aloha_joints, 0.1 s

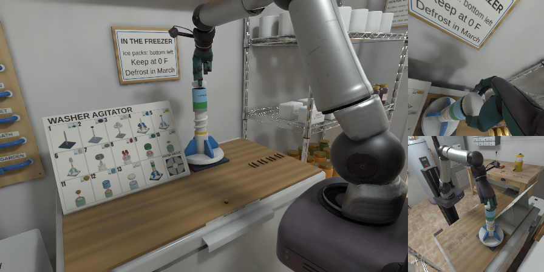R joints -11 26 -26 68 -4 55 27, 653 -104 344, 0 1 -100, 82 -58 -1, 50, tips 14 14 124, 24 79 125, 5 79 125, -11 43 56, -22 42 51. Torso joints 681. Base. Camera -32 487 432, 71 -63 -33, -67 -74 -4
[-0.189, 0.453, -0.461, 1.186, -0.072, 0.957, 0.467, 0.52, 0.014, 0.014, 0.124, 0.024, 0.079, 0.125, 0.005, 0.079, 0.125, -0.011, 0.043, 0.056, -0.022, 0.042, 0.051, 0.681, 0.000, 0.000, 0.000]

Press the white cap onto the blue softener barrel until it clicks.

[-0.187, 0.454, -0.458, 1.201, -0.067, 0.943, 0.469, 0.37, 0.016, 0.048, 0.116, 0.022, 0.062, 0.122, 0.005, 0.062, 0.120, -0.011, 0.043, 0.056, -0.022, 0.042, 0.051, 0.681, 0.000, 0.000, 0.000]
